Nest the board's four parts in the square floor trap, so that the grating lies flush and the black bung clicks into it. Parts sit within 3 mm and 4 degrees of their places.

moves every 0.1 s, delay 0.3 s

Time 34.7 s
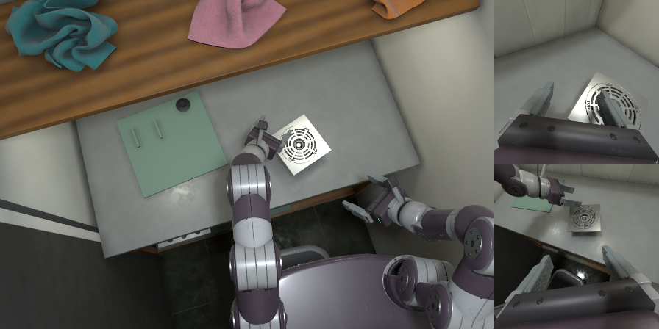C575 R569781302450574546568500573094e596671258 L514814362539557573587502451084e494718292

L451503515500490500500
L450504515501490500500
L450504515501490500500
L451503515501490500500
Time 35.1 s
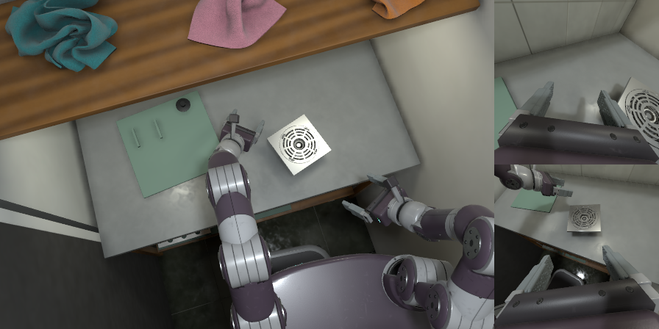C575 R569781302451574546568500573094e596671258 L492815370530556577593501464084e483722293

L451503515500490500500
L452503515500490500500
L452504514501490501500
L455506513501491501500
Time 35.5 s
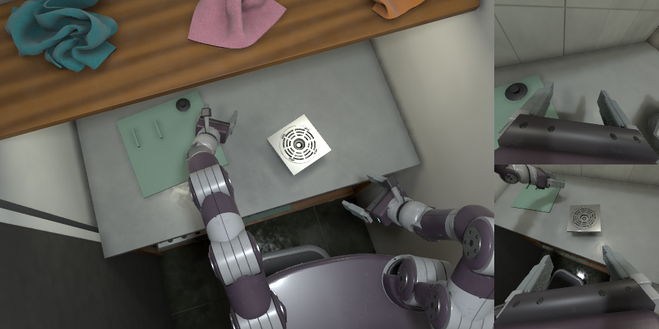C575 R569781302451574546568500573094e596671258 L469817377519555581597500477084e473728293

L460507512500492500500
L469506509500493500500
L480504506501495501500
L489502503501497501500
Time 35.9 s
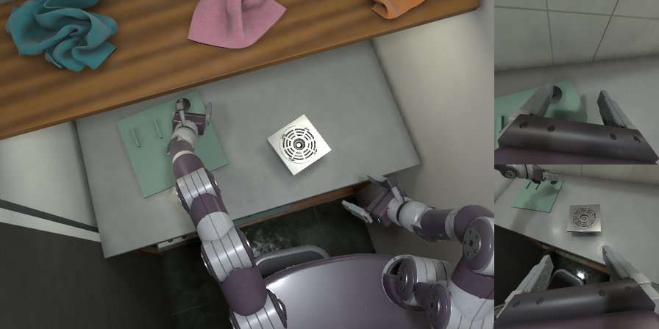C575 R569781302451574546568500573094e596671258 L449820383507555583600500491084e466737293

L494501502500498500500
L497500501
hold
hold
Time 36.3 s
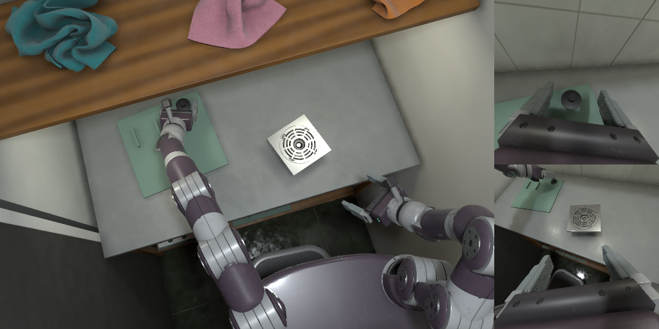C575 R569781302451574546568500573094e596671258 L438822386501555584600500498084e463744292

hold
hold
hold
L502499499
hold
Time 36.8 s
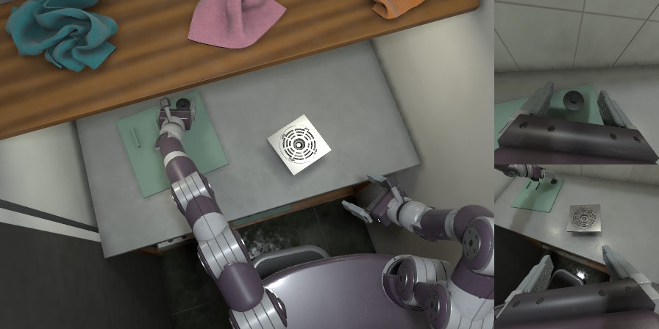C575 R569781302451574546568500573094e596671258 L437822386501555584600500499084e463745292

L502498499
L501498499
hold
hold
hold
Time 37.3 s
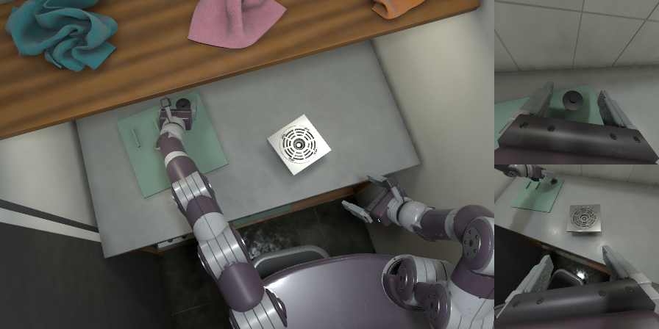C575 R569781302451574546568500573094e596671258 L438822386501555584600500499084e463745293

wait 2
L500505504501500500460
L500512509
L500515508
L500515506
L501513502
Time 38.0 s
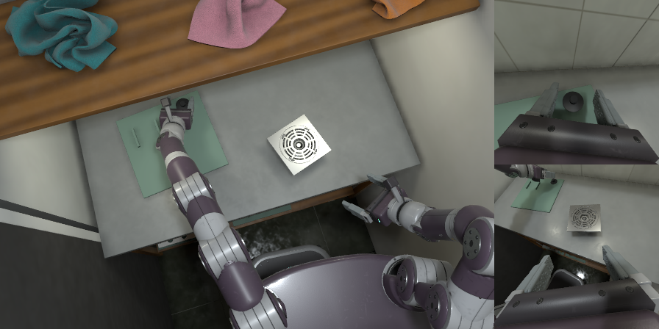C575 R569781302451574546568500573094e596671258 L437824388501554584600500499050e463747293

L501509500
L501505499
L501503499
L501502499
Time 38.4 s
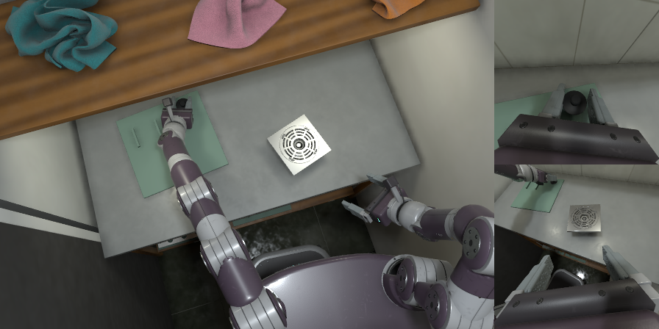C575 R569781302451574546568500573094e596671258 L437831390501554584600500499044e464758292

hold
hold
L501499499500500500460
L501499499500500500460
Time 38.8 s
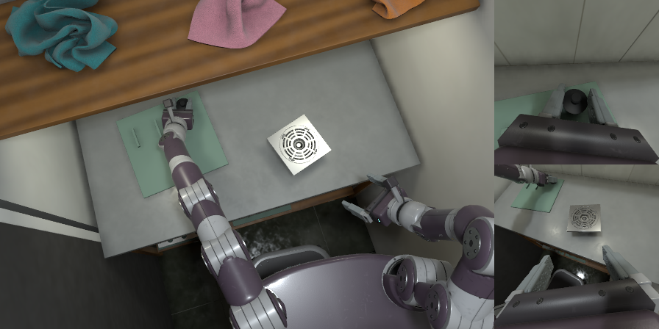C575 R569781302451574546568500573094e596671258 L437832390501554584600500499044e464761292

L501499499500500500468
hold
hold
hold
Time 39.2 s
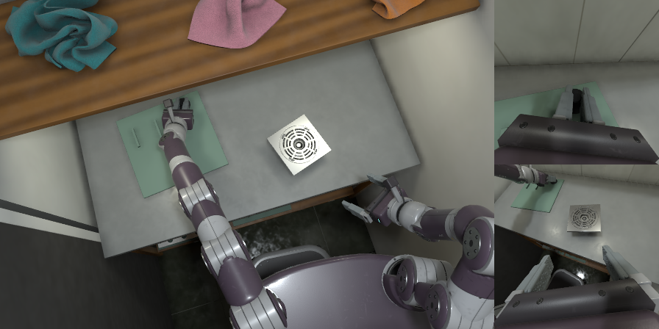C575 R569781302451574546568500573094e596671258 L437832390501554584600500499018e464761292

L501486499500502500500
L502473499500504500500
L507461496499506500500
L515455493500507500500
L530463487500508500500
L544476482500509500500
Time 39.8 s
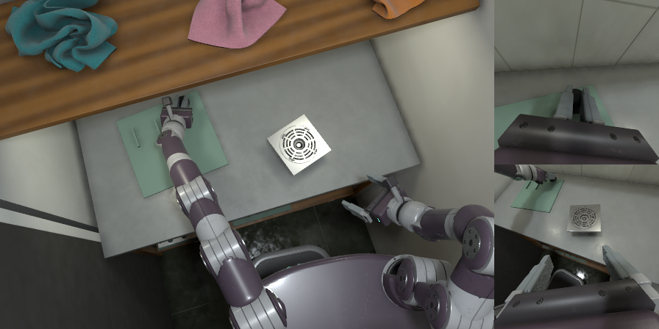C575 R569781302451574546568500573094e596671258 L438827391503554584600500496018e463755293

L552489480499509500500
L553497479499509499500
L554500478500509499500
Re500500499 L553501478500509499500e518484503
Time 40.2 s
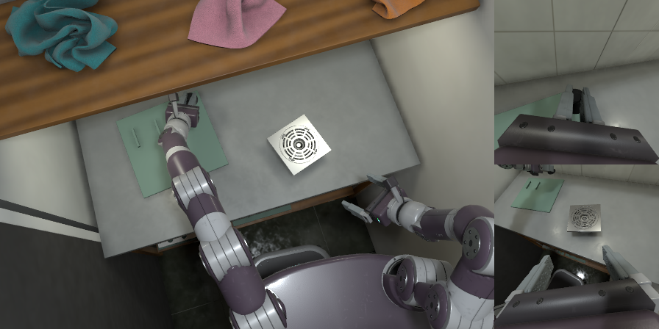C575 R569781302451574546568500573094e596671258 L449812386512554584599501486018e466733293

L553501479500509500500
L553501479500509500500
L553501478500509500500
L553501478500509499500
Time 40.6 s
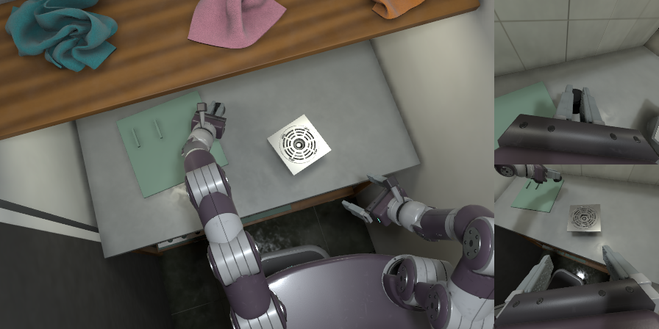C575 R569781302451574546568500573094e596671258 L473812377522554581596500473018e474724293

L552501478500509499500
L552500478500509500500
L552500478500509500500
L552502478500509499500
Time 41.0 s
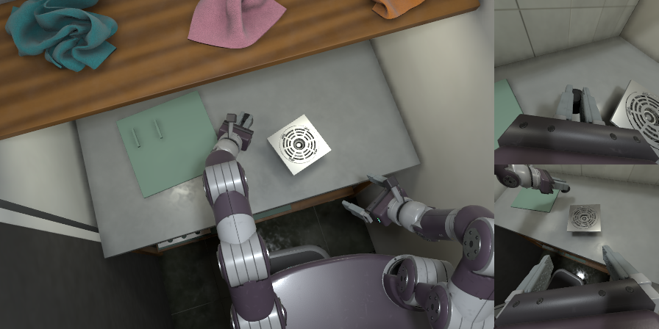C575 R569781302451574546568500573094e596671258 L496813368532554578592501461018e484719294

L550503479500509499500
L545503481500508500500
L535503484500506500500
L525503488500504500500
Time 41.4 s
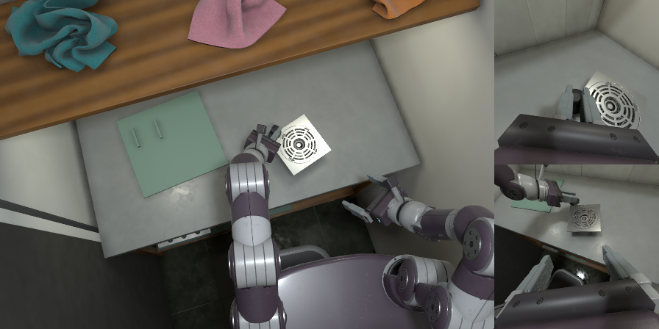C575 R569781302451574546568500573094e596671258 L519814359542554573586500450018e496718293

L515502492500503500500
L508500496
L504499498
hold
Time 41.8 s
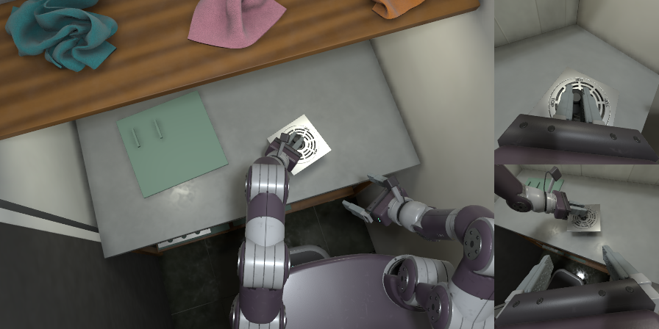C575 R569781302451574546568500573094e596671258 L535816352548555569582501442018e505718292

hold
hold
hold
hold
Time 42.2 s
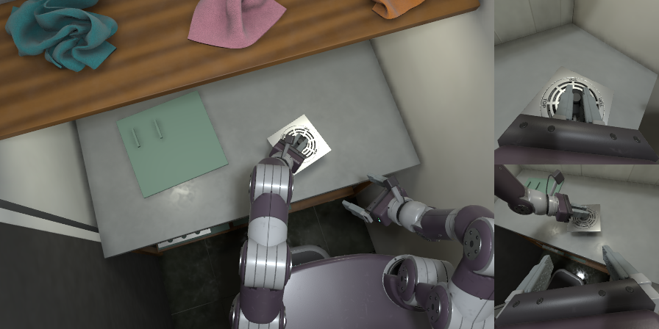C575 R569781302451574546568500573094e596671258 L537816352549555568581501441018e507718292

L498500499
hold
L499499498
hold
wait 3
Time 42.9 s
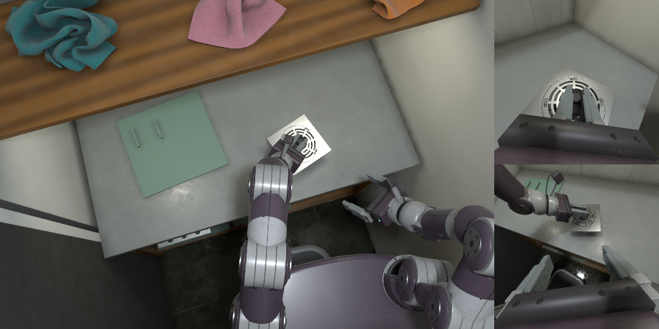C575 R569781302451574546568500573094e596671258 L537816352549555568581501441018e506718292

hold
L501502500500501499500
L501505500
L500506499
L500505498
L500505498
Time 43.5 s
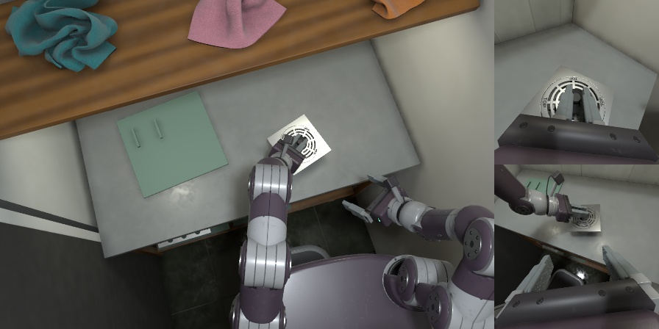C575 R569781302451574546568500573094e596671258 L537817352550554567580500440018e506719293

L500506498
L499509498
L499512498499500501500
Le501509497
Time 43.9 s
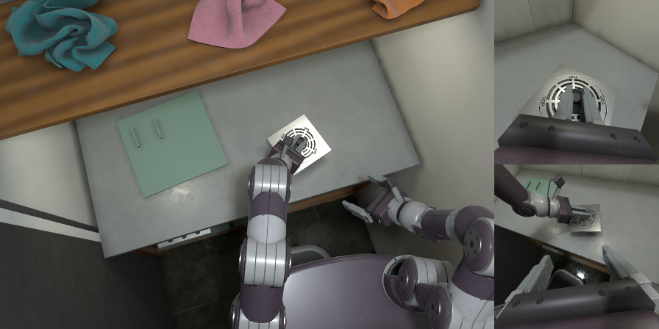C575 R569781302451574546568500573094e596671258 L537819352550553568580500440018e506722293

hold
L500506498
L500502498e502497496
Re501499504 L500501499e501498495
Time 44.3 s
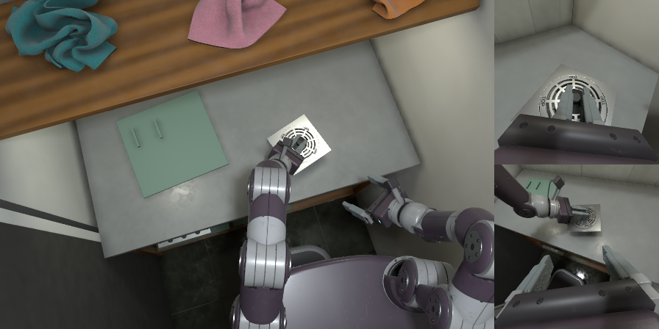C575 R569781301451574546568500573094e596671258 L537819352551552569580501440018e506723293

hold
hold
hold
L500499500500500500500
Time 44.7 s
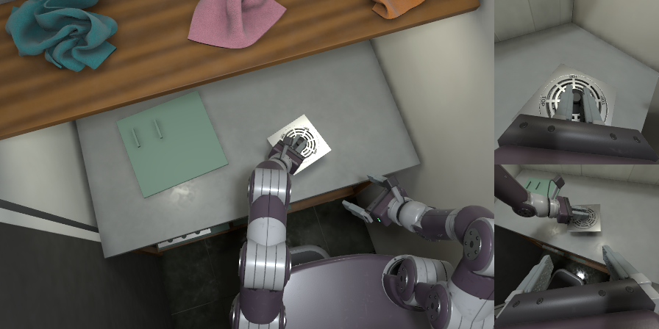C575 R569781302451574546568500573094e596671258 L537819352550554568580501440018e506722291

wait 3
L500499500500500500526
hold
L500500499
hold
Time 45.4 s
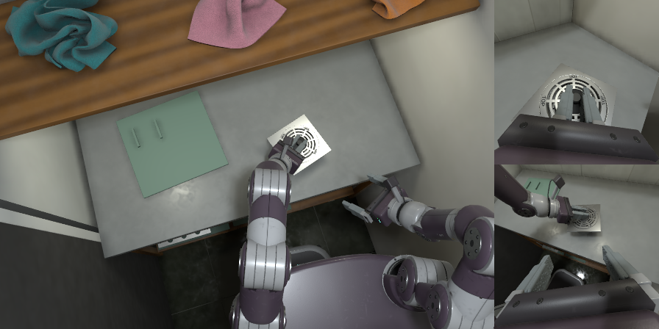C575 R569781302451574546568500573094e596671258 L537819352550554568580501440018e506722291

L500499498
L499492497
L498482496500500500526
L494473490
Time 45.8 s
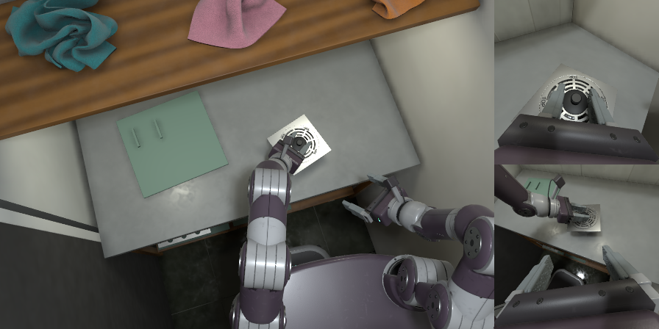C575 R569781302451574546568500573094e596671258 L537819352550554568580500440044e506722291

L488467483
L485469478
L484474477e488475480
L487480482e490481482
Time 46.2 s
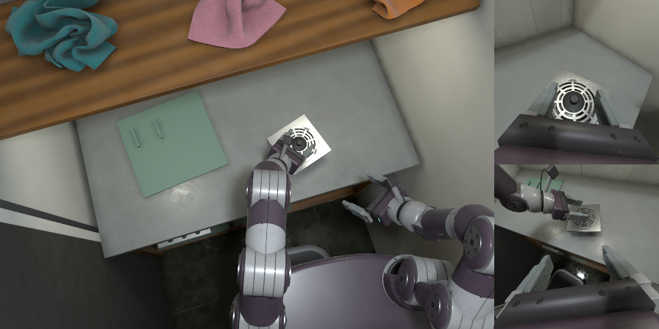C575 R569781302450574546568500573094e596671258 L535810349550554568580501441070e505715289

L491486487
L494492491
L497495494
L499497497
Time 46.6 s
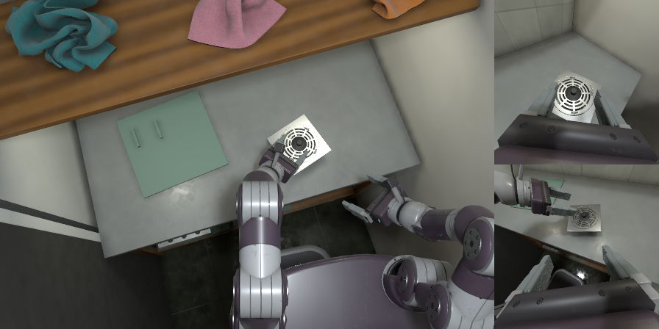C575 R569781302450574546568500573094e596671258 L529800340550554568580501441070e500704281

hold
hold
hold
hold
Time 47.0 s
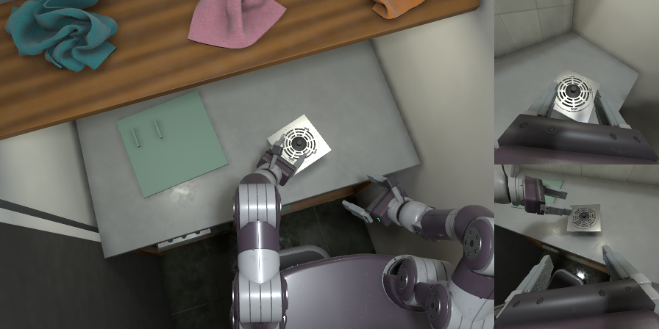C575 R569781302451574546568500573094e596671258 L528798339550554568580501440070e499701279

hold
hold
hold
hold
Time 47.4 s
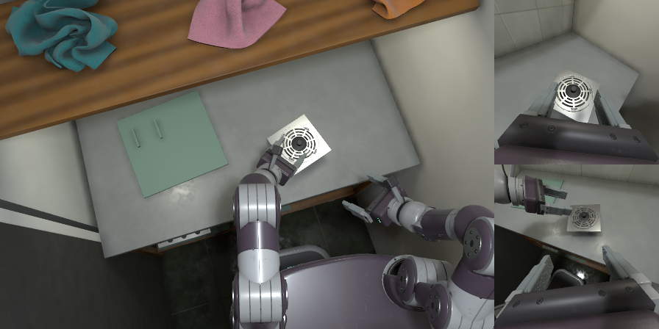C575 R569781302451574546568500573094e596671258 L527798339550554568580500440070e499701279

hold
hold
hold
hold
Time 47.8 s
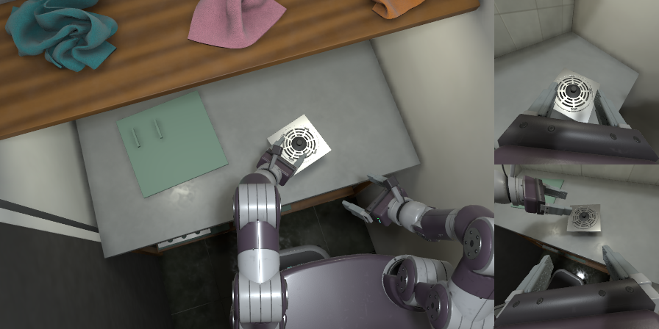C575 R569781302451574546568500573094e596671258 L527798339550554568580500440070e499701279

done
